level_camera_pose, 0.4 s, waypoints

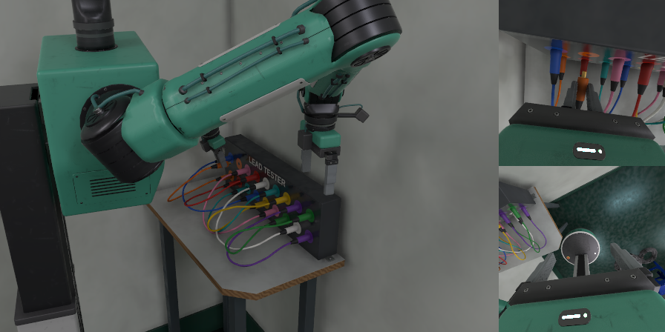R 150 518 1050, 0 100 0, 31 0 -95, 110. L -100 786 1713, 28 95 15, 48 0 -88, 19. Base. Camera 1738, 0 42 91, 100 0 0
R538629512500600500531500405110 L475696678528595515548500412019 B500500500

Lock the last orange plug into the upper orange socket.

R537629512500600500531500405110 L480699680527595516551500414000
